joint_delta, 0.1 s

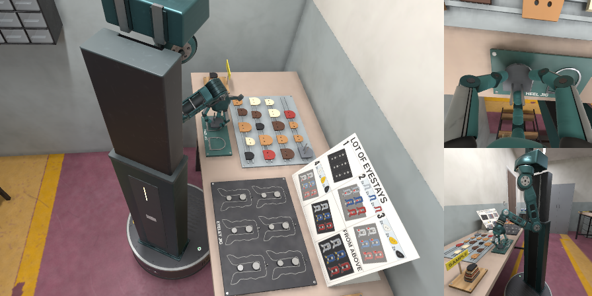R joints 43 -22 143 29 -92 140, 256 -95 39, 0 0 -100, -100 -9 0, 43, tips 0 -29 151, 26 15 152, -26 15 152. Torso joints 728. Base. Camera -567 -360 979, 58 16 -80, 38 -92 10

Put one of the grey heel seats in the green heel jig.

R501493502500505497485t500506498i488493495m512493495
